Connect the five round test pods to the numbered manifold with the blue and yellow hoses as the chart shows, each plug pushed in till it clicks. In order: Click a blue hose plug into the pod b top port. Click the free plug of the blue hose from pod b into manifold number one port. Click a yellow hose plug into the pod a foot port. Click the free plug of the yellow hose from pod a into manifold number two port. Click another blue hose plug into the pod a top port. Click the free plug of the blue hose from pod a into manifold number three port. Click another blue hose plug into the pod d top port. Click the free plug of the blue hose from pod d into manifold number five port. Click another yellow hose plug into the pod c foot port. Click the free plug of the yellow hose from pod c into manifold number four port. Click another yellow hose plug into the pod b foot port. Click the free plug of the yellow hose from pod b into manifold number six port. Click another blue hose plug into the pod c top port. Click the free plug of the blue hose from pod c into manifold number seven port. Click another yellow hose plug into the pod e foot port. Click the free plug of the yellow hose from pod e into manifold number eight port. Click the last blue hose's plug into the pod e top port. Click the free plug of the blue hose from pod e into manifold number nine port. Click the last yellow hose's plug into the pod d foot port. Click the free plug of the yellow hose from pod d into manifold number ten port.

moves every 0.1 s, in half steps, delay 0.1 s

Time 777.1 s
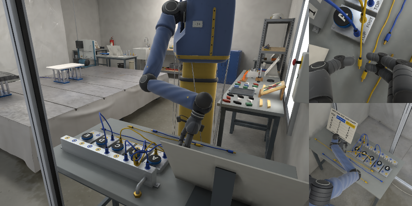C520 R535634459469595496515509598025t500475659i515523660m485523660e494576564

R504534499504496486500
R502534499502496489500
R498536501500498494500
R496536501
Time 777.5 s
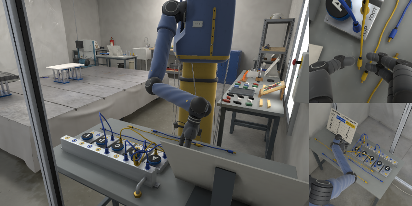C520 R535641458477597498513506599025t500475659i515523660m485523660e504583569

R496528501
R499518503
R501506502
hold
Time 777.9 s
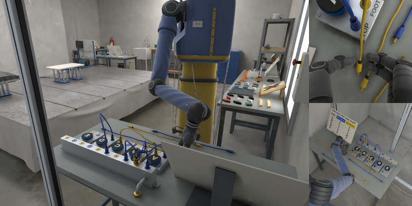C520 R534646458477597497513506599025t500475659i515523660m485523660e508585571

hold
R503498501500500500500
hold
hold
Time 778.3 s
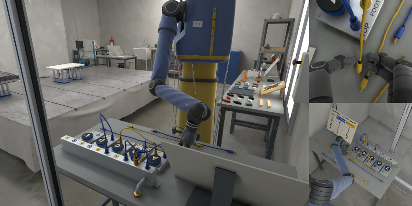C520 R534646458477597497513506599025t500475659i515523660m485523660e508585571

hold
hold
Rt500505499i500495500m500495500
hold
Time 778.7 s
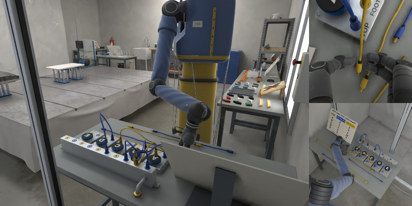C520 R534646458477597497513506599023t500476659i515522660m485522660e508585571

Rt500505500i500495500
Rt500503500i500495500m500495500
Rt500503500i500495500m500496500
Rt500503500i500495500m500496501
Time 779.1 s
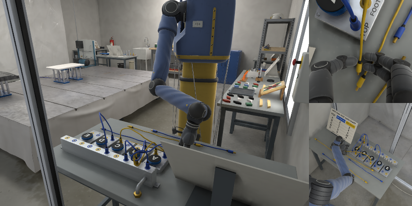C520 R534646458477597497513506599012t500482659i515516660m485516660e508585571

Rt500504500i500495500m500496501
Rt500504500i500495500m500495500
Rt500499500i500495500m500501500
Ri500494499
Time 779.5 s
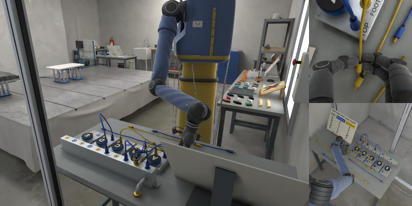C520 R534646458477597497513506599006t500484659i515511661m485514661e508585571

Ri500494499
Ri500494499
Rt500501499i500498499
Rt500504498i500498498m500498499
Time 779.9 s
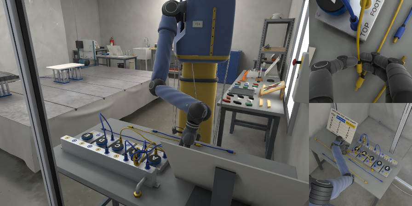C520 R534646458477597497513506599006t500482659i515507661m485515660e508585571

Rt500506498i500497498m500497499
Ri500497498
R499490503m500497499
R497478503m500496499
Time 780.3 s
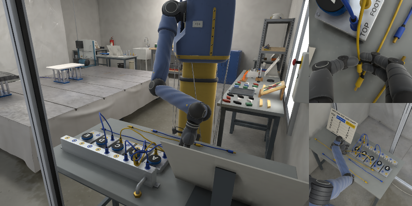C520 R534646458477597497513506599004t500484659i515507660m485514660e507585571

R489458506491496503500t500505498i500496498
R484438510479490505500
R477424518470486506500t500506497i500495497m500496498
R475416521466484505500t500506497i500494497m500495498
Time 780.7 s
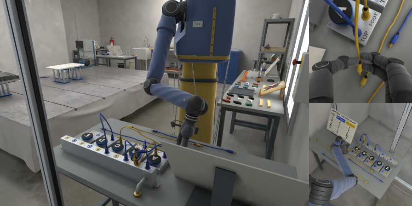C520 R531635460475595484507519598003t500484659i515507660m485514660e494584576

R470412525464482506500t500507497m500494498
R467410526465482508500t500507496i500494497
R458408533465480510500t500508495i500493496m500494497
R449414543467480509500t500509495m500493497
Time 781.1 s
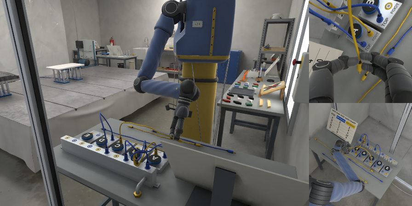C520 R524617465475587457493543590003t500485659i515506660m485513660e478584589

R448430547473482507500i500492496
R458456544479488507500
R465476539484490508500
R465484535486492509500e606568625
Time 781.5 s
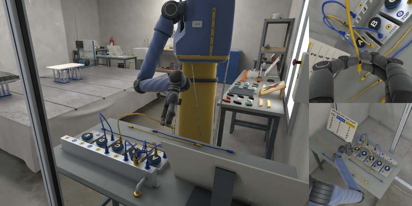C520 R514606472478578442482556581002t500485659i515506660m485513660e484595613

R462490538486494509500t500510495e609558630
R457494540484494510500e613546635
R453504543484492510500m500493496e633540636
R452508544484492510500i500492496m500492496e635528630
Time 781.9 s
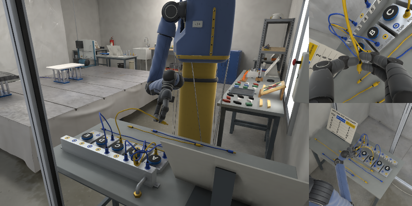C520 R506604480478572434474561575002t500485659i515506660m485513660e506605638

R445506538483490512500e611514610
R426500525480488517500e581504589
R410496509478486522500e541500564
R407490487478486529500
